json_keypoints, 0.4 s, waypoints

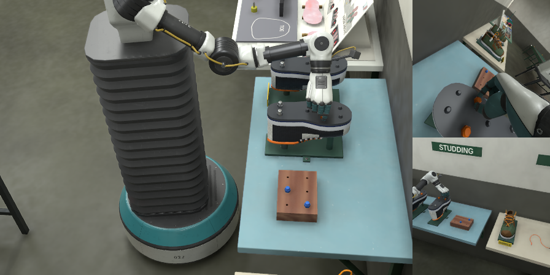R 561 -366 181, 1 1 -100, -14 -99 -1, 4, tips 15 33 124, 17 59 125, 7 45 63, -10 42 56, -22 42 50. Base. Camera 264 -1600 1338, -4 71 -70, 100 -2 -8
{"arm": {"points": [560.4, -366.6, 301.2, 562.8, -353.9, 181.3, 559.6, -377.4, 181.1], "thumb": [14.8, 33.3, 124.2], "index": [16.9, 59.2, 125.4], "middle": [6.8, 45.2, 63.0], "ring": [-9.7, 42.2, 56.0], "little": [-22.0, 41.8, 50.5]}, "base": [0.0, 0.0, 0.000]}

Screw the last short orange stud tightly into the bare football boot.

{"arm": {"points": [561.3, -365.8, 301.1, 564.4, -356.1, 181.1, 557.5, -374.9, 181.1], "thumb": [18.0, 50.5, 118.3], "index": [18.5, 43.8, 119.7], "ring": [-9.8, 42.4, 55.9], "little": [-21.4, 41.0, 51.0]}, "base": [0.1, 0.0, 0.000]}
